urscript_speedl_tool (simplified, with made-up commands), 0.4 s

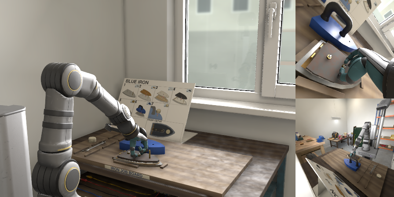R -38 462 1182, 0 100 -1, 70 0 71, 8, tips 15 24 90, 15 54 91, 5 36 62. Base. Camera 498, 0 19 98, 100 1 0

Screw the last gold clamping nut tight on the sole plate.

speedl(in_tool([0.001, 0.002, -0.002, -0.01, -0.01, -0.87]), a=5)
rq_move(228)
set_thumb([0.000, 0.000, 0.000])
set_index([-0.002, 0.000, 0.001])
set_middle([0.000, 0.000, 0.000])
set_base([0.000, 0.000, 0.000])
